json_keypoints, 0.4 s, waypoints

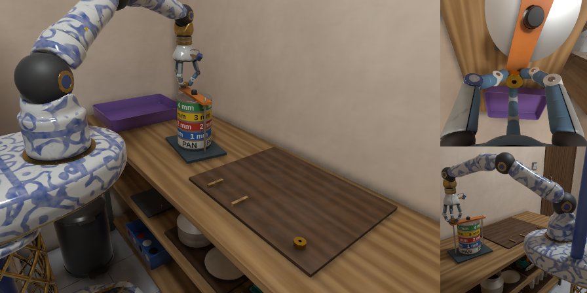R 627 205 248, 1 0 -100, -84 54 0, 25, tips 0 -18 145, 18 11 146, -20 10 146. Base. Camera -156 -725 553, 66 61 -43, 69 -72 3
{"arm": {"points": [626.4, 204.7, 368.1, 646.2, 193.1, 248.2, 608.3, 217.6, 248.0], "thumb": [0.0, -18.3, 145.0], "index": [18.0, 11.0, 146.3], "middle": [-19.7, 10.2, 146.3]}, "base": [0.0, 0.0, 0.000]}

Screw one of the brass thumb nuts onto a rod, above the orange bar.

{"arm": {"points": [626.8, 204.8, 369.1, 630.9, 189.9, 249.1, 624.6, 219.4, 249.0], "thumb": [0.0, -4.4, 137.4], "index": [-4.9, -3.0, 132.3], "middle": [4.3, -1.8, 132.3]}, "base": [0.0, -0.2, 0.000]}
